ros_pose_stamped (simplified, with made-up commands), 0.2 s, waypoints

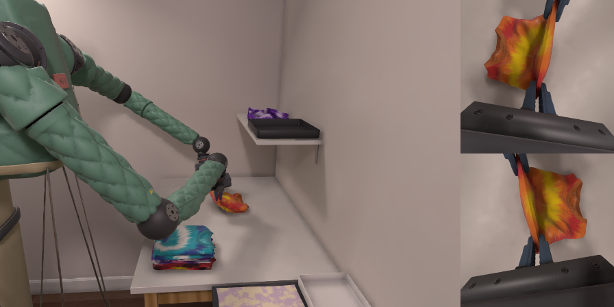R 661 348 866, 9 39 -92, 98 11 15, 9. L 644 494 865, 18 -36 -92, -98 -11 -15, 8. Base. Camera 442 -1033 1472, 18 94 -27, 98 -19 2
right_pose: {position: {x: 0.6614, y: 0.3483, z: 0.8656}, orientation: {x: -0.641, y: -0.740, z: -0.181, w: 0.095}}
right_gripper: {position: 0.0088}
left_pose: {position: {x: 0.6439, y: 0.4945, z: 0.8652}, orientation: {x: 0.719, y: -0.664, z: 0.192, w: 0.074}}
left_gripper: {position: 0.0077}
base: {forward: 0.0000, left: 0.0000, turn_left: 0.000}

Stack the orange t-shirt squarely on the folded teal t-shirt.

right_pose: {position: {x: 0.6674, y: 0.3480, z: 0.8958}, orientation: {x: -0.641, y: -0.740, z: -0.179, w: 0.096}}
right_gripper: {position: 0.0054}
left_pose: {position: {x: 0.6498, y: 0.4943, z: 0.8953}, orientation: {x: 0.719, y: -0.664, z: 0.191, w: 0.075}}
left_gripper: {position: 0.0055}
